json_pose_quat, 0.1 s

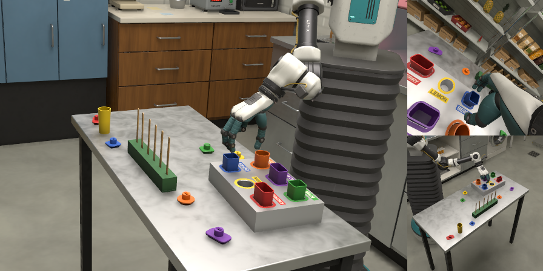R 581 -266 123, 1 -3 -100, 59 -81 3, 60, tips 15 9 124, 24 84 126, 6 85 125, -10 40 66, -22 39 59. Base. Camera 1864 -106 641, -91 -19 -36, -23 97 7
{"arm": {"position": [0.581, -0.266, 0.123], "rotation": [0.016, 0.951, 0.309, 0.002], "gripper": 0.060, "thumb": [0.015, 0.009, 0.124], "index": [0.024, 0.084, 0.126], "middle": [0.006, 0.085, 0.125], "ring": [-0.010, 0.040, 0.066], "little": [-0.022, 0.039, 0.059]}, "base": [0.000, 0.000, 0.000]}

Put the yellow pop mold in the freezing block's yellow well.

{"arm": {"position": [0.580, -0.268, 0.132], "rotation": [0.015, 0.952, 0.305, 0.002], "index": [0.023, 0.084, 0.125], "little": [-0.021, 0.039, 0.059]}}
